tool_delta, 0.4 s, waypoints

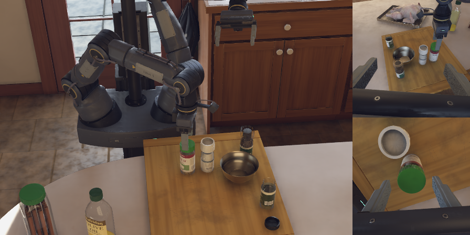R 10 1145 1396, 0 100 0, -20 0 -98, 68. L 179 941 1671, -14 43 -89, -97 12 21, 110. Camera 1303, -1 60 80, 100 2 0

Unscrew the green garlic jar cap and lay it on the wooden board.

R499501521500500501460 L497531566488501511500
